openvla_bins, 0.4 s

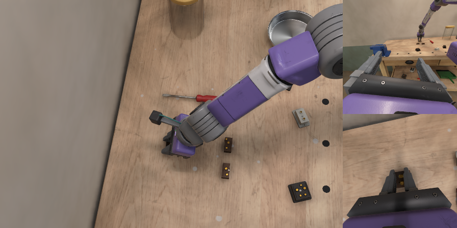R -7 83 992, -38 30 88, 12 -92 37, 23. L 771 288 634, -99 3 15, 7 -79 61, 94. Camera 970, -8 -38 -92

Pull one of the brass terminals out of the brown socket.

128 128 128 128 128 128 1 128 128 128 128 128 128 255
